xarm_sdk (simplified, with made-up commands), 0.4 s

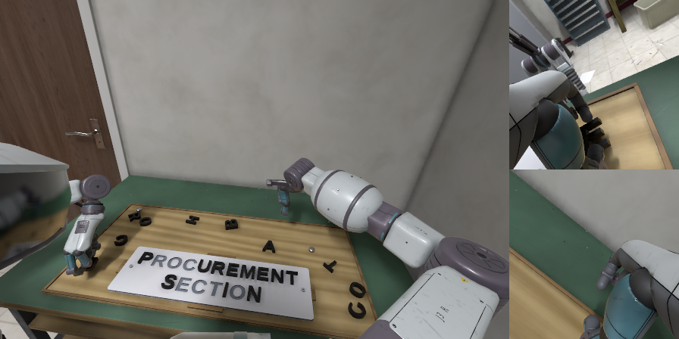R 800 -358 121, 0 0 -100, 100 1 0, 26, tips 24 26 134, 25 91 135, 9 54 93. L 571 302 41, 0 -1 -100, 99 10 0, 23, tips 24 -28 134, 25 -88 136, 9 -55 79. Base. Camera 28 -204 689, 89 -4 -46, -2 -100 5
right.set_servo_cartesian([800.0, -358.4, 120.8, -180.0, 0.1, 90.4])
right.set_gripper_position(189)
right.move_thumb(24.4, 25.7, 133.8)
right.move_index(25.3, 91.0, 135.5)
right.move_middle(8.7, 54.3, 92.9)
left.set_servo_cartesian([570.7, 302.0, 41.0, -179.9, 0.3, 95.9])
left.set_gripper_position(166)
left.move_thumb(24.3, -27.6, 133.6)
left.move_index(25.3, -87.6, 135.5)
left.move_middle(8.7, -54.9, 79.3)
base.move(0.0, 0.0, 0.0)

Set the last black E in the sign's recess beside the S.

right.set_servo_cartesian([799.8, -358.6, 120.7, -180.0, 0.1, 90.4])
right.set_gripper_position(191)
right.move_thumb(24.4, 25.1, 133.9)
right.move_index(25.3, 91.0, 135.4)
right.move_middle(8.7, 54.2, 92.9)
left.set_servo_cartesian([560.7, 240.2, 50.7, -180.1, 0.1, 128.1])
left.set_gripper_position(59)
left.move_thumb(25.1, -32.9, 132.3)
left.move_index(26.0, -81.9, 133.9)
left.move_middle(8.7, -55.7, 78.7)
base.move(0.0, -0.1, 0.0)
